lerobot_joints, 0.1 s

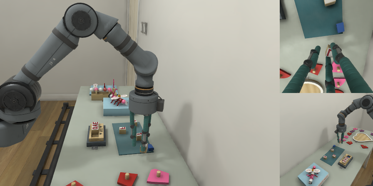R joints 42 -45 33 99 -15 56 40, 561 -80 67, 0 0 -100, 79 62 0, 36. Torso joints 653. Camera 419 -780 508, 17 93 -32, 99 -16 5
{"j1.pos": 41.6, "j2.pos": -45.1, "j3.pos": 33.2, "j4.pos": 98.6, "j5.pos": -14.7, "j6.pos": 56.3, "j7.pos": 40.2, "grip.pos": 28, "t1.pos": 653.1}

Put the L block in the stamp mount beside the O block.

{"j1.pos": 44.1, "j2.pos": -51.8, "j3.pos": 28.1, "j4.pos": 101.5, "j5.pos": -15.7, "j6.pos": 59.5, "j7.pos": 36.0, "grip.pos": 25, "t1.pos": 653.4}
